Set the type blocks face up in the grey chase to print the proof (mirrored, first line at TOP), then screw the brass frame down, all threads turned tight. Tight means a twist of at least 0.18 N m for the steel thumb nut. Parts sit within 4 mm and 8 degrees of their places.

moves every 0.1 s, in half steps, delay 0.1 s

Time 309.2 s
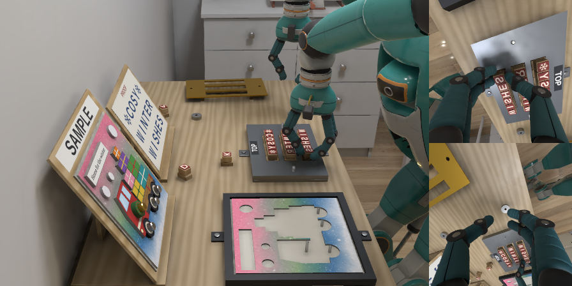C529 R547614539500600500594500465039t500471646i512527647m488527646e538554613 L549630476500600497407501536015t500516645i512486646m488483647e577539415

Rt500473500i500527500m500527500 Lt500502500m500498500
Rt500472500i500528500m500528500
Rt500472499i500523500m500526500 Li500499500
Rt500481500i500518500m500518500 Lt500501500
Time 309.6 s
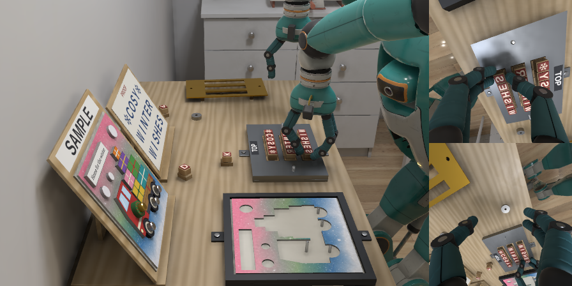C529 R547614539500600500594500465097t500442646i512556647m488556647e538554613 L549630476500600497407501536018t500517645i512485645m488481647e577539415

Ri500513500m500512500 Lt500501500i500499501
Rt500494499i500509499m500507499 Li500498501
Rt500496499 Lt500501500m500501500
Rt500498500m500502500
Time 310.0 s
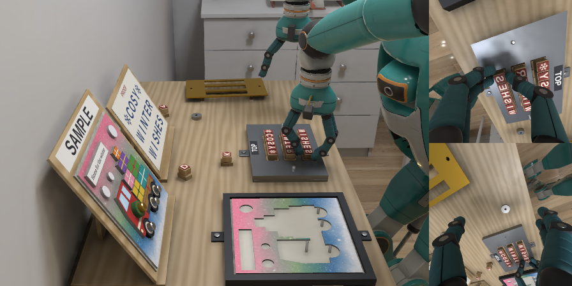C529 R548614539500600500594500465126t500426646i512573647m488573646e538554613 L549630476500600497407501536019t500518645i512483646m488481647e577539415

Rt500499500 Lt500502500
R493500505500506500500 L500486500e507486503
R486500513500512500500 L500466500
R483502517500514500500 L500444488
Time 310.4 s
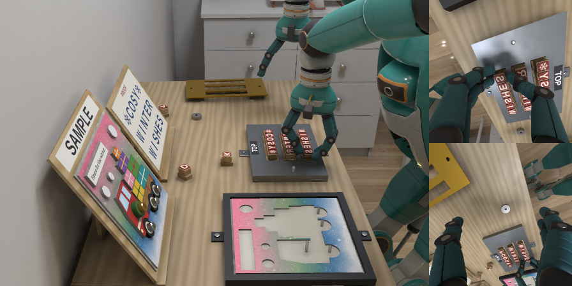C529 R546613540500600500593500462126t500425646i512574646m488575647e539554614 L549628475500600497407501536020t500519645i512483646m488482647e579537415

R482502515500516500500 L501432467
R475502520500522500500 L499444433502502500500
R466502528500528500500 L495468401t500499500
R461502531500532500500 L495484397502500500500e573516441
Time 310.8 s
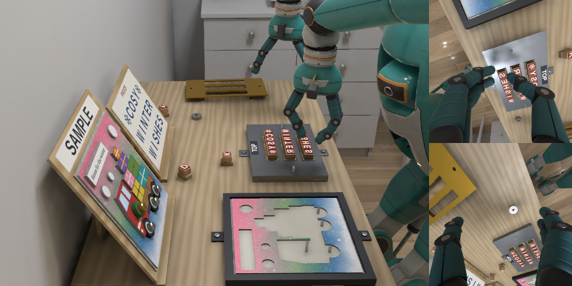C529 R541614545500600500585500447126t500425646i512574646m488574647e542555620 L549615462500600499407500536020t500520645i512483646m488482647e592537404

R459504533500534500500 L497490409i500499500
R456504538500536500500e521498529 L497494436500500500500i500499501
R452502541500538500500e520498525 L499498460
R452502541500540502500e520496523 L499498480500500500500
